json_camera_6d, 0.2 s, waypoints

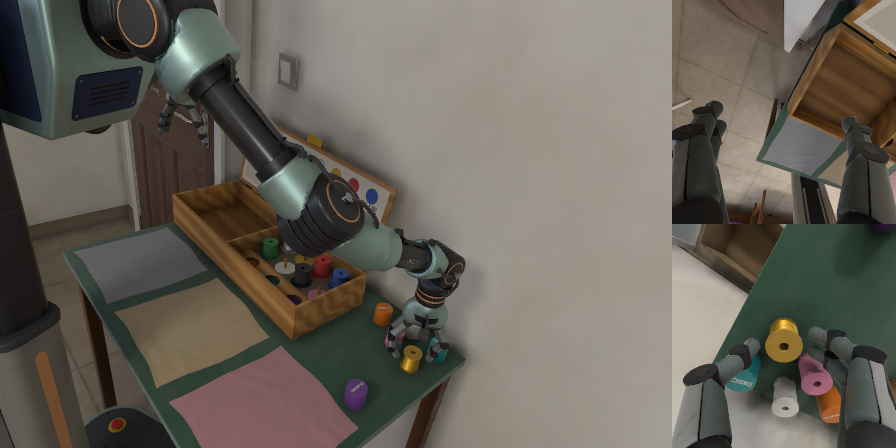R 166 276 953, -13 86 50, -98 -20 9, 54, tips 0 -36 146, 12 35 146, -12 35 147. L -445 -261 1290, -13 86 50, 90 31 -31, 126, tips 0 75 145, 12 -74 147, -12 -74 147. Base. Camera 736, 13 -86 -50
{"right": {"position": [0.166, 0.276, 0.953], "rotation": [-0.174, 0.476, -0.862, -0.977, -0.196, 0.089], "gripper": 0.054, "thumb": [0.000, -0.036, 0.146], "index": [0.012, 0.035, 0.146], "middle": [-0.012, 0.035, 0.147]}, "left": {"position": [-0.445, -0.261, 1.290], "rotation": [0.421, -0.408, 0.810, 0.898, 0.314, -0.308], "gripper": 0.126, "thumb": [0.000, 0.075, 0.145], "index": [0.012, -0.074, 0.147], "middle": [-0.012, -0.074, 0.147]}, "base": [0.000, 0.000, 0.000]}

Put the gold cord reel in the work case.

{"right": {"position": [0.166, 0.276, 0.953], "rotation": [-0.175, 0.476, -0.862, -0.977, -0.195, 0.090], "gripper": 0.044, "thumb": [0.000, -0.030, 0.146], "index": [0.012, 0.030, 0.146], "middle": [-0.012, 0.030, 0.147]}, "left": {"position": [-0.445, -0.261, 1.290], "rotation": [0.420, -0.407, 0.811, 0.898, 0.313, -0.308], "gripper": 0.126, "thumb": [0.000, 0.075, 0.145], "index": [0.012, -0.074, 0.147], "middle": [-0.012, -0.074, 0.147]}, "base": [0.000, 0.000, 0.000]}
